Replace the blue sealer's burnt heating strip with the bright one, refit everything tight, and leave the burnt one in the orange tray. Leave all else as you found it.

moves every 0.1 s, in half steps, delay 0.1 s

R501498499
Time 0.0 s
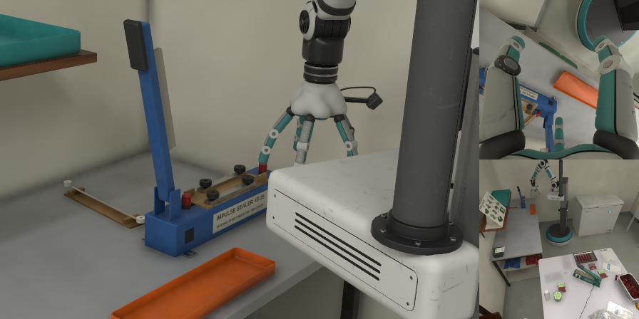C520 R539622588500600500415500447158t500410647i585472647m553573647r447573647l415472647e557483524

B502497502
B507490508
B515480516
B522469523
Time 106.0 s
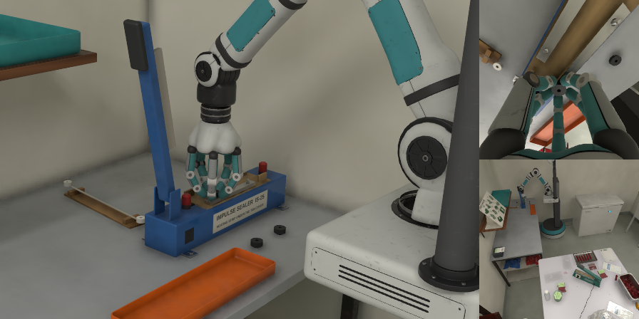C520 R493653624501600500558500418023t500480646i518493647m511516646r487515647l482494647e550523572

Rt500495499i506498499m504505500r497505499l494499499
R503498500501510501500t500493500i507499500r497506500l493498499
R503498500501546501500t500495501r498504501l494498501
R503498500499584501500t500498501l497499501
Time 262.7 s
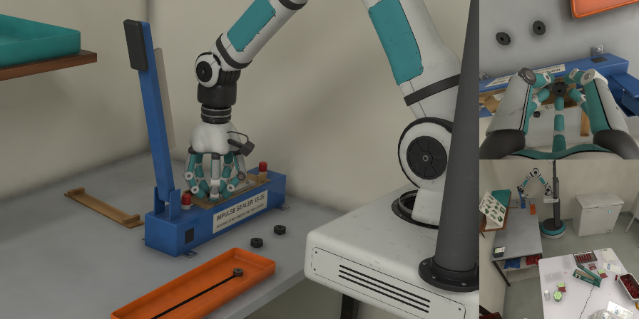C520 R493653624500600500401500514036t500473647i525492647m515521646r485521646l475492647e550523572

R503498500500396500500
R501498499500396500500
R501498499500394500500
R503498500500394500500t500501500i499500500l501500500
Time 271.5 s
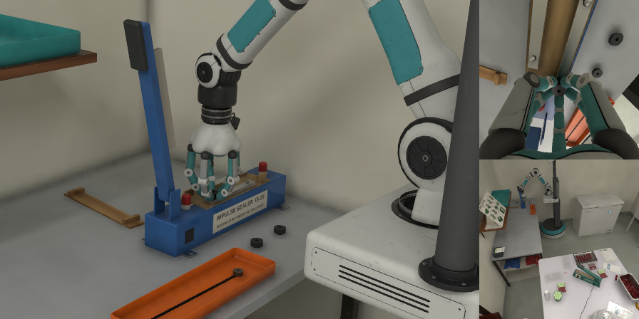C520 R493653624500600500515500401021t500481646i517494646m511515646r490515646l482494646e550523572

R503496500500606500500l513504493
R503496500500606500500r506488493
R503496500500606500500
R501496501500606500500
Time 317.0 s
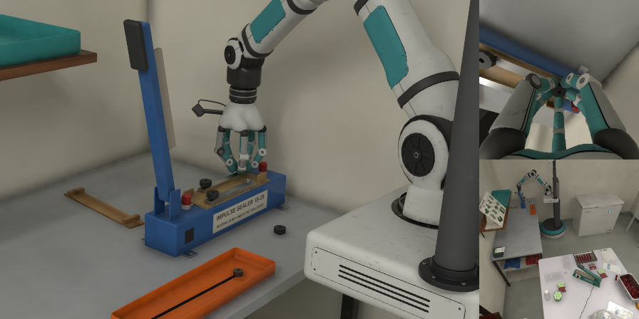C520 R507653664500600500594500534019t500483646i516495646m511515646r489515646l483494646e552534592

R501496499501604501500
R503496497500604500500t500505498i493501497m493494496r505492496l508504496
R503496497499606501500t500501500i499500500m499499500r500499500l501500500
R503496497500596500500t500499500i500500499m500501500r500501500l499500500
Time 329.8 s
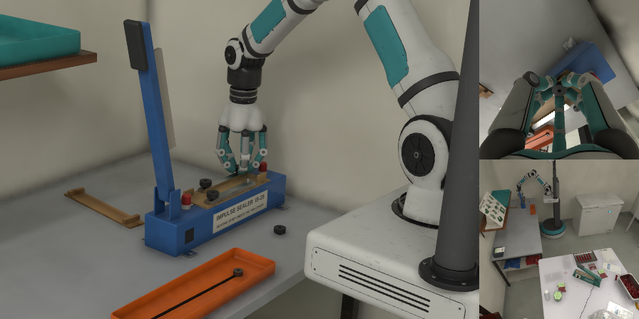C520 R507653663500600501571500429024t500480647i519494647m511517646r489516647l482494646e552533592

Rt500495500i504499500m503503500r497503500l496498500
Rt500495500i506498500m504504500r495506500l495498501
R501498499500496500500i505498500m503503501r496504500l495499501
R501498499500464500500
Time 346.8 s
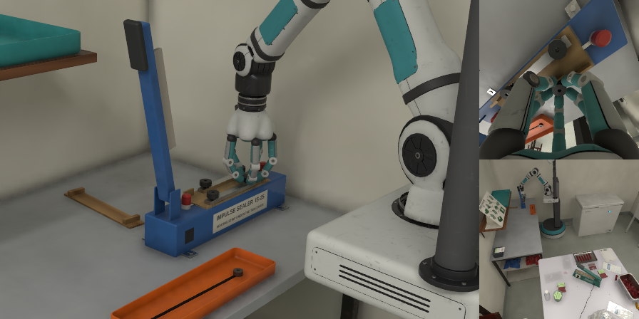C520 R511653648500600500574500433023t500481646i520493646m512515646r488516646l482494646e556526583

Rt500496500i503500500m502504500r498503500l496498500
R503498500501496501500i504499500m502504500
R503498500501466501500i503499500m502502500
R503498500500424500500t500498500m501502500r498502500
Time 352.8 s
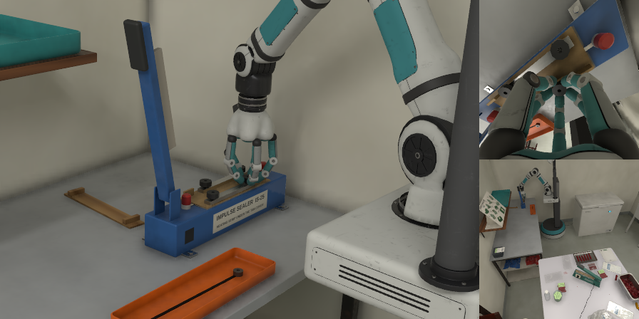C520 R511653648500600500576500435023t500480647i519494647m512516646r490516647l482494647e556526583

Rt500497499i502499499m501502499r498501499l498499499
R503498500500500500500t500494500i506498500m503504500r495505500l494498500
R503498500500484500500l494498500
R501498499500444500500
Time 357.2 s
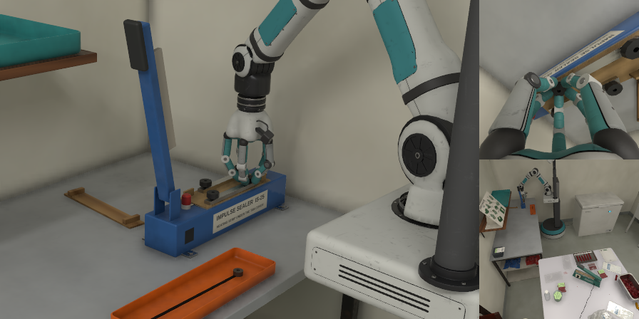C520 R511653648501600500424501564019t500482646i517495646m510514646r489514646l482495646e556526583

R501496499501606501500
R501496499500606500500
R501496499499606501500l515501493
R501496499500606500500
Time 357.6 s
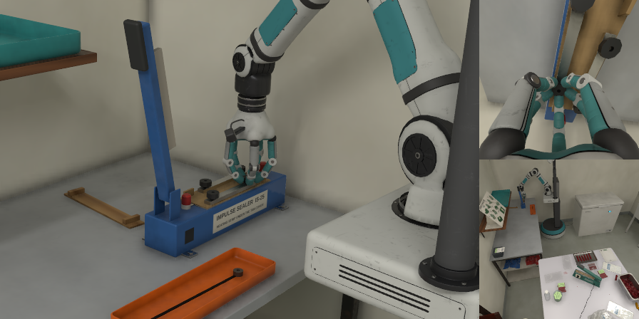C520 R511653648501600500491500600019t500482646i517495646m510514646r489514646l482495646e556526583

R501496499500606500500
R501496499500606500500
R501496499501606501500
R501496499501606501500
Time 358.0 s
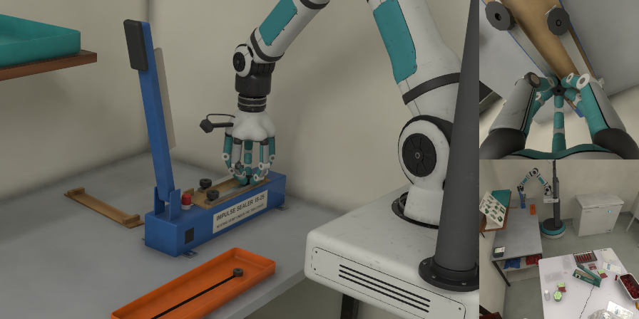C520 R511653648500600499564500577019t500482646i517495646m510514646r489514646l483494646e556526583

R500496497500606500500
R500496497500606500500
R501496499500604500500
R501496499500604500500t500505497i491502496m495494496r505495497l509500496
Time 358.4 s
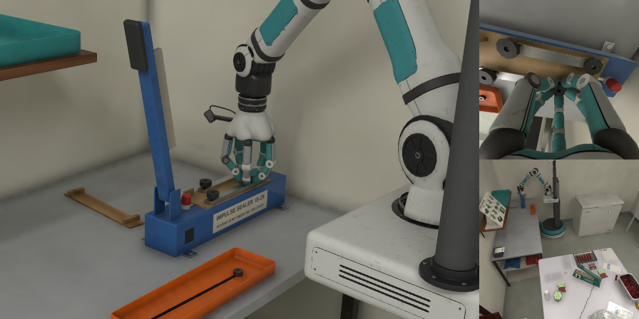C520 R511653648500600500600500509019t500482646i517496646m510514646r489514646l483494646e556526583

R501496499500606500500t500501500i499500500m499499500r500499500l501500500
R501496499500596500500t500499500i501500500m500501500r500501500l499500500
R501498499500558500500m500501500r499500500
R501498499500520500500t500499499i500500499m500501499r499500499l499499499
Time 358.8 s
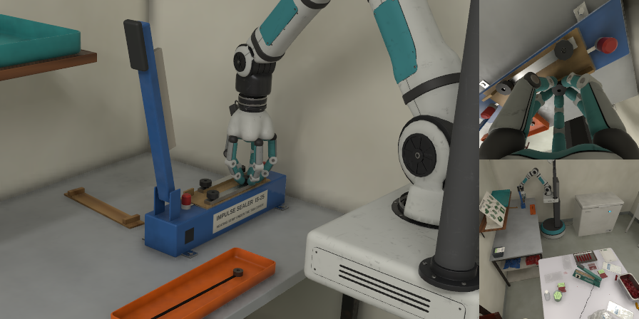C520 R511653648500600500579500439022t500481647i519495647m511515647r489515647l481494647e556526583

Ri501500499m500501499r499501499
Rt500496499i504499499m502503499r497504499l496498499
R501498499500498500500t500494500i506497499m504506499r497505500l495498500
R501498499500466500500t500495501i505498500m503505500
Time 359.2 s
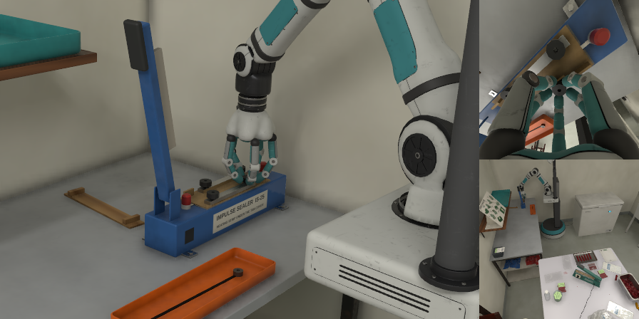C520 R511653648500600500573500432025t500479646i520495646m512517646r488516645l480493646e556526583

R503500500500424500500i503498501m502503501r498503501l497499501
R503500500500400500500
R501498501501394501500
R500498500501394501500
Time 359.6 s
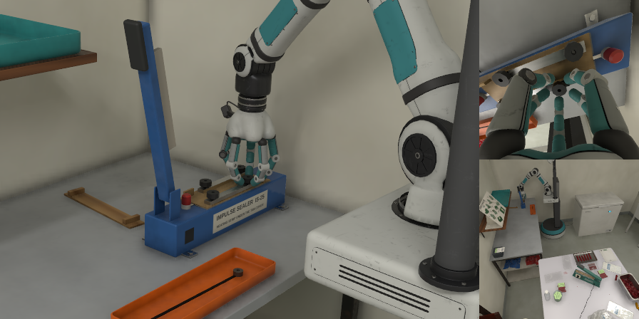C520 R511653648500600500596500472035t500474647i525492647m516521646r485521646l476492646e556526583

R501498499500396500500
R501498499499394499500
R503498500500394500500
R503498500500394500500
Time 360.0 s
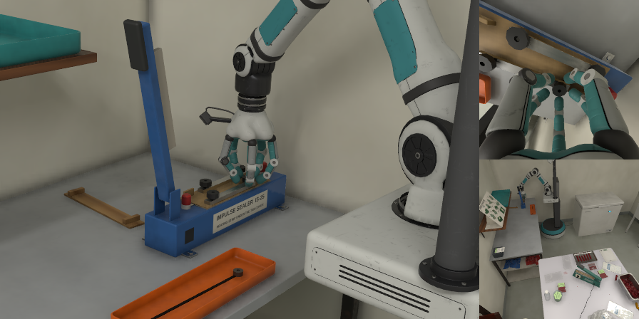C520 R511653648500600500588500548036t500474647i525492647m516521647r485521646l476492646e556526583

R503498500500396500500
R501498499500396500500
R501498499500394500500
R501498499500394500500
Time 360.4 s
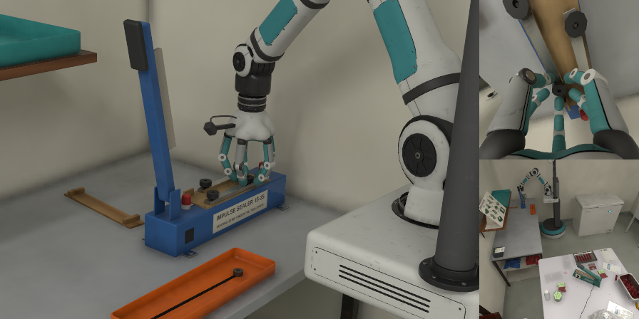C520 R511653648500600500529500596036t500474647i525492647m516521647r485521646l476492646e556526583

R503500500500394500500
R503500500500394500500
R501498499500394500500
R501498499500396500500
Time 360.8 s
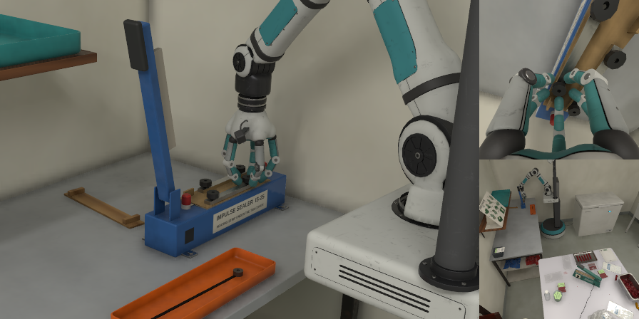C520 R511653648500600500453500588036t500474647i525492647m516521647r485521646l476492646e556526583

R501498499500396500500
R503498500500394500500
R503498500500394500500
R503498500500394500500
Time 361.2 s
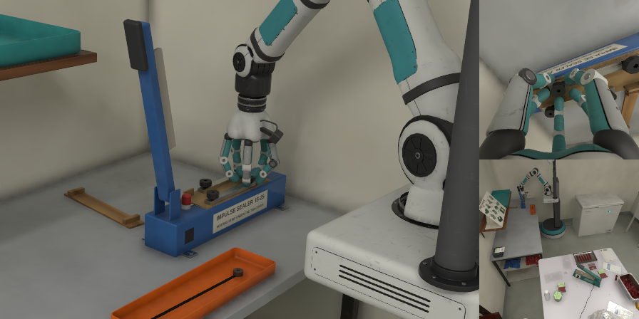C520 R511653648500600500405500530036t500474647i525492647m516521647r485521646l476492646e556526583

R501498499500394500500
R501498499500394500500t500501500i498500500m499499500l501500500
R500498500500396500500t500505500i495501500m497496500r502497500l504501500
R500498500500396500500t500505500i492503500m495494500r504494500l507502500
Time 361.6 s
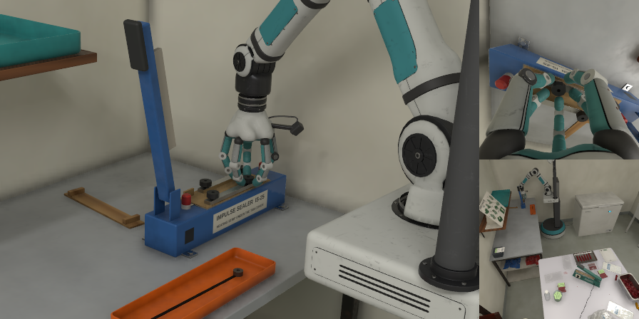C520 R511653648500600500411500454035t500474647i525492647m515521647r485521646l476492646e556526583

R501498499501394501500t500505500i494502500m497496500r506492500l505502500
R503498500501394501500t500505500i494502499m497496500r503496500l505502500
R503498500500420500500t500503500i499500499m497496500r503496500l505502500
R501500499500498500500t500504498i494502497m497495498r503496497l505502498
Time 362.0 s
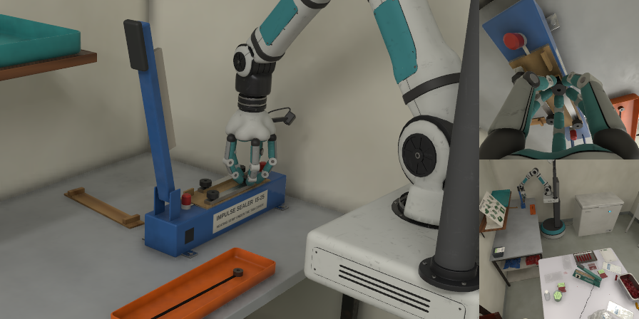C520 R511653648500600500469500405023t500480647i519494647m512516647r488515647l481494647e556526583

R501500499500570500500t500507495i489503494m494491494r507492494l509503494
R501500499500602500500
R503498500500606500500t500508496i488505494m493491494r506491494l510503494
R503496500500606500500t500509495i488506493m493491493r506490493l511503494
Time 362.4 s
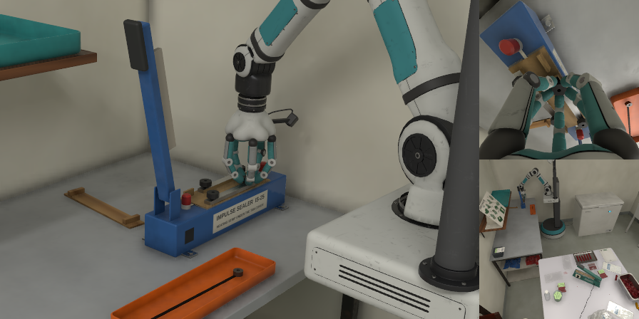C520 R511653648500600500442500418020t500481646i517494646m511514646r490515646l483495646e556526583

R501498499500606500500t500510495i487506492m492490492r507488492l513503493
R501498499500606500500
R501496499500606500500i487505493
R501496499500606500500m493489493
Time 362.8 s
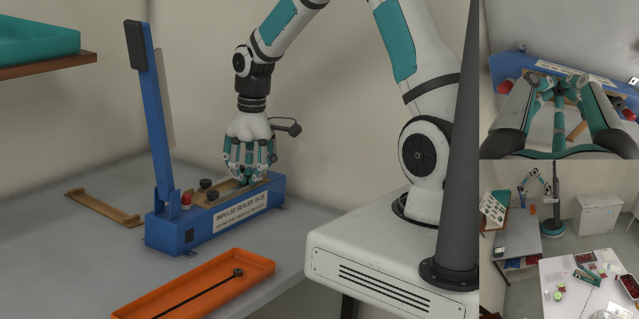C520 R511653648500600500402500483020t500481646i517494646m510514645r490514646l483494646e556526583

R501496499500604500500
R501496499500604500500
R501496499500606500500
R501496499501606501500
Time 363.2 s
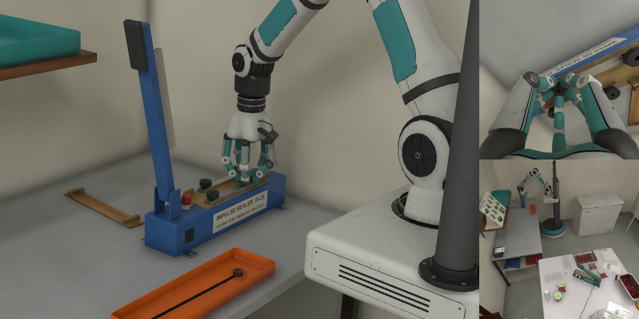C520 R511653648501600500417501556020t500481646i517494646m510514645r490514646l483494646e556526583

R501496499501606501500
R501496499499606501500
R501496499499606501500
R501496499500606500500
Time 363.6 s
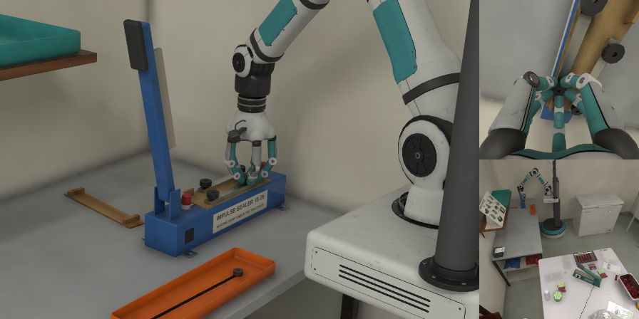C520 R511654648500600500481500598020t500481646i517494646m510514645r490514646l483494646e556526583

R501496499500606500500
R501496499500606500500
R501496499501606501500t500510495i488506493m494489493r506487492
R500496497501606501500
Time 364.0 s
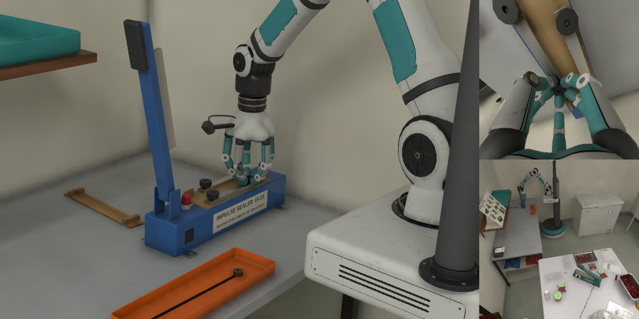C520 R511654648500600499556501583020t500481646i517494646m510514645r490514646l483495646e556526583

R500496497500606500500
R501496499500606500500
R501496499500604500500
R501496499500604500500
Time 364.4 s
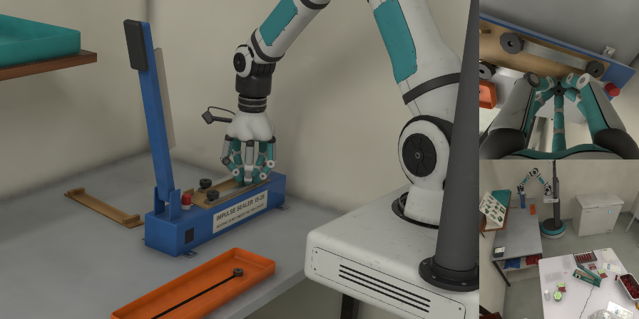C520 R511654648500600500598500519020t500481646i517495646m510515646r489514646l483495646e556526583

R501496499500606500500
R501496499500606500500
R501496499500580500500
R501496499500538500500i489510493m490491493r504485492l513499493
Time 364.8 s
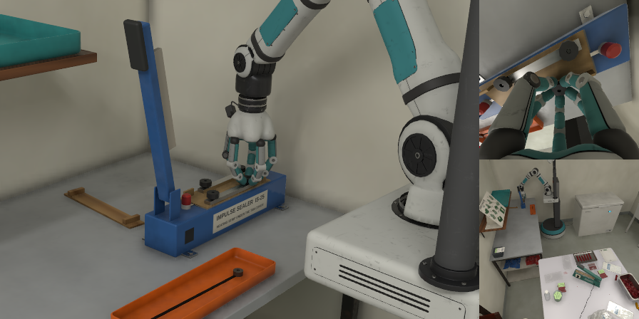C520 R511654648500600500584500445020t500482646i516492646m512513645r491515646l483497645e556526583

Ri489512493m488492493l514497493
hold
Ri489514492m487493493l514495493
hold
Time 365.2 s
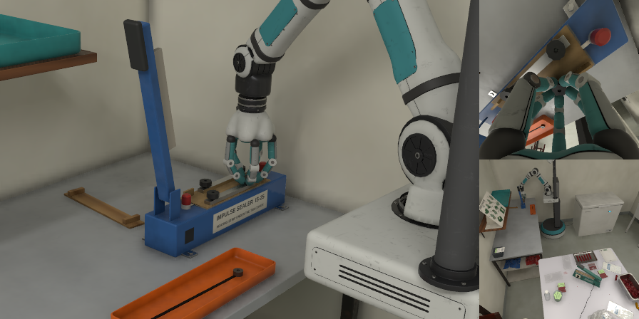C520 R511654648500600500574500432019t500482646i516492646m513513645r490514645l483498645e556526583

hold
R503494500i489514492m487493493l514494493
hold
hold
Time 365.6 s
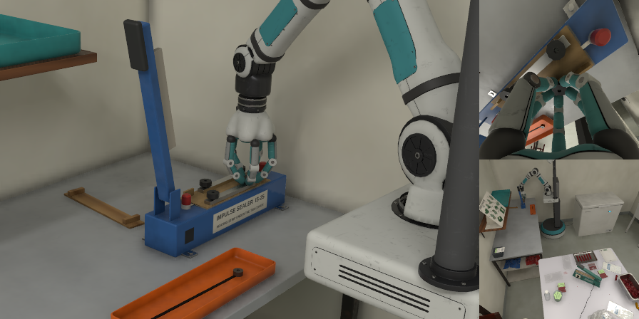C520 R511654648500600500574500433019t500482646i517493646m512513646r489514645l483496645e556526583

Rt500506497i492509495m492494496r505491495l510499496
Rt500502499i498503499m497498499r502497499l503500499
Rt500499500i500499500m501500500r500501500l500501500
Ri501500500l500500499
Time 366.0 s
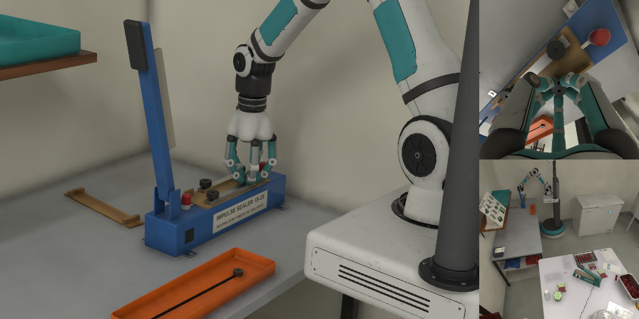C520 R511653648500600500574500432021t500481646i517492647m512514646r488514646l482496646e556526583

Rt500499499m500501499r499500499l500499499
Ri501501499m500501499r499500499l499499499
Rt500497500i503500500m502503500r498502500l497498500
R501498499t500495500i507499499m503505500r497505500l495497500
Rt500495501i506500500m502505501l495497501
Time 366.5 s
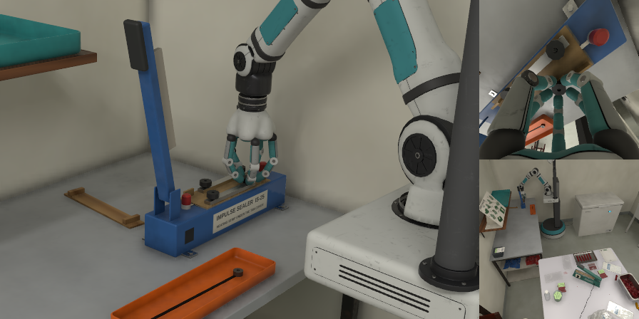C520 R511653648500600500573500432026t500479646i520492646m514516646r486516646l480495645e556526583

Rr499504501
hold
Rm500501500
R503494500
R503474500
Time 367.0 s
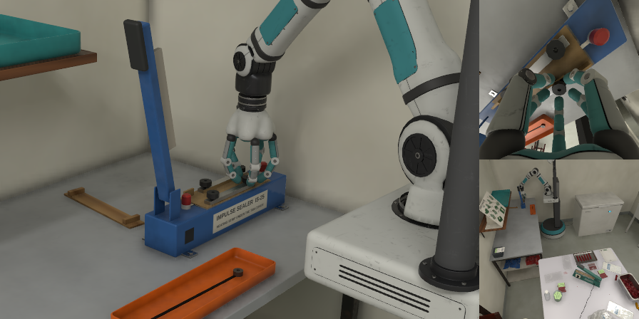C520 R511653648500600500573500432035t500475646i525492646m515520646r485521647l476492646e556526583

R501454499500498500500t500497500i502499500m502502500r499502500l498499500
R503438497500484500500t500494500i505498500m504505500r497505500l494498500
R505426494500468500500t500491500i508497500m505508500r495507500l491497500
R513410482500446500500t500490500i510497500m506509500r493509500l489496500
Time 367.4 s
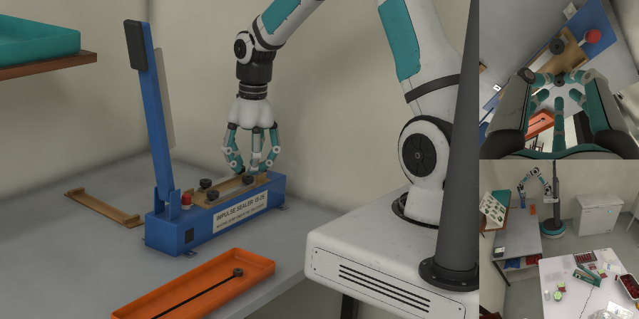C520 R512645647500600500577500436039t500472646i526491646m516522646r484522647l474492646e559523579

R524404467500430500500t500489500i511497500m507510500r493510500l489496500
R539412447500422500500t500491500i509497500r494508500l491497500
R551428430500420500500
R557448417499420499500
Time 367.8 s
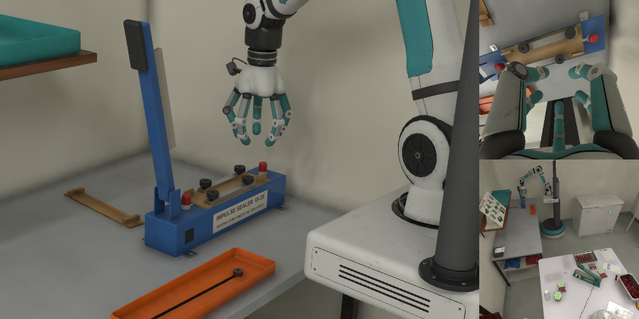C520 R516626641500600501597500478065t500459646i538488646m523532646r476533647l462487646e567515566

R561466413499422499500
R556482421499430499500
R546492436497446500500
R526498464497470500500
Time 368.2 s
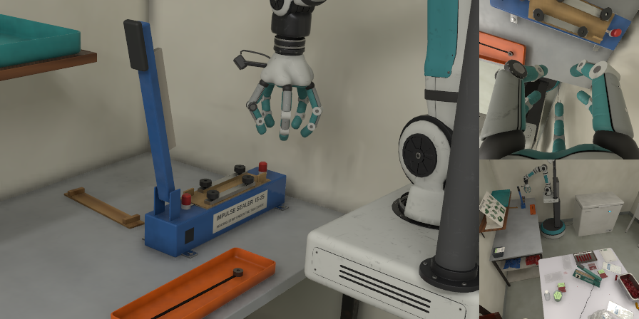C520 R528618623500600501594500533070t500457646i540487646m525534646r475535647l459487646e580510548

hold
hold
hold
hold
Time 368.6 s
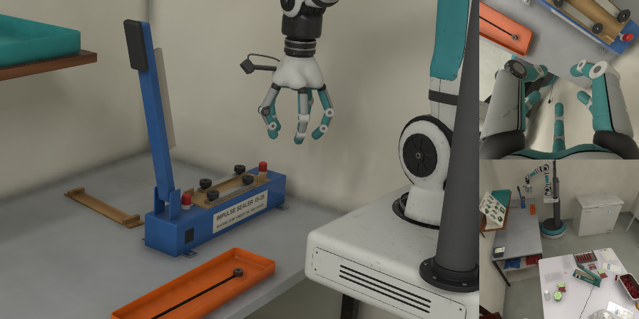C520 R531618619500600500589501546070t500457646i541487646m525534646r475535647l459487646e583510543

hold
R501500501
R501502501
hold
hold
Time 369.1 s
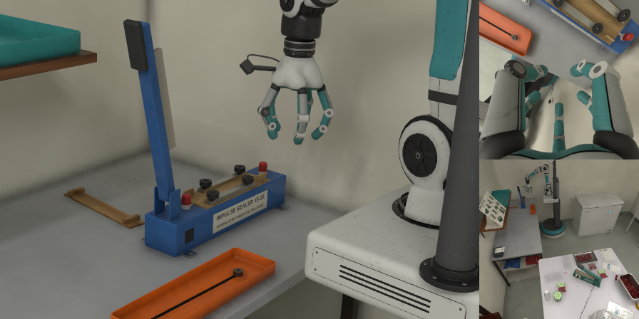C520 R531618619500600499589500546070t500457646i541487646m525534646r475535647l459487646e583510544

hold
hold
hold
hold
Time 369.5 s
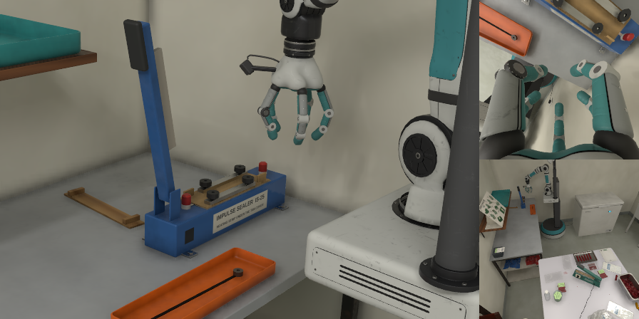C520 R531618619500600499589500545070t500457646i541487646m525534646r475535647l459487646e583510544

hold
hold
hold
hold
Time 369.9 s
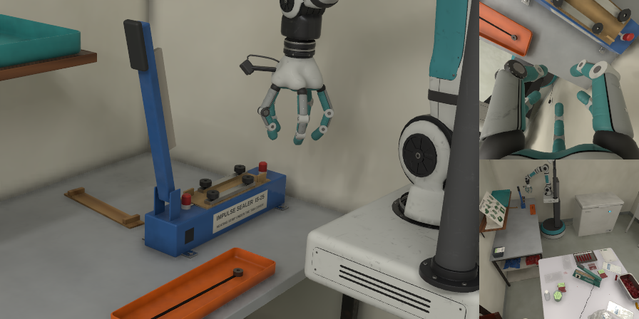C520 R531618619500600499589500545070t500457646i541487646m525534646r475535647l459487646e583510544

done
